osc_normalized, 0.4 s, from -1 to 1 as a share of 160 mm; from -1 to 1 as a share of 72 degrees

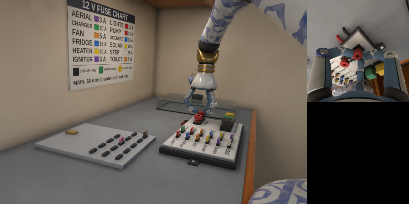R 507 -297 47, -2 7 -100, -85 -53 -2, 22, tips 0 -19 131, 10 15 130, -12 17 133. Base. Camera 144 435 254, 61 -76 -21, -77 -63 5

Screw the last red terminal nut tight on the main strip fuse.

[0.000, -0.002, 0.002, 0.004, -0.005, 0.003, 0.52, 0.000, -0.022, 0.005, 0.064, 0.013, 0.013, -0.043, -0.009, -0.001, 0.000, 0.000, 0.000]
